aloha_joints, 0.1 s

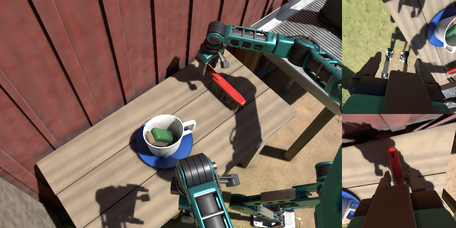R joints 30 63 -23 72 63 -90 39, 437 -553 59, 4 -4 -100, -71 -70 0, 49. L joints 107 16 -95 82 -74 92 -114, 472 29 271, 0 0 -100, 0 -100 0, 94. Torso joints 11. Camera 497 222 1050, 5 -48 -87, -99 -12 0
[1.866, 0.276, -1.659, 1.438, -1.289, 1.602, -1.988, 1.00, 0.526, 1.103, -0.395, 1.259, 1.095, -1.563, 0.682, 0.53, 0.011]

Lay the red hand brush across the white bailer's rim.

[1.866, 0.277, -1.659, 1.439, -1.289, 1.602, -1.988, 1.00, 0.512, 1.092, -0.399, 1.246, 1.087, -1.537, 0.679, 0.36, 0.011]
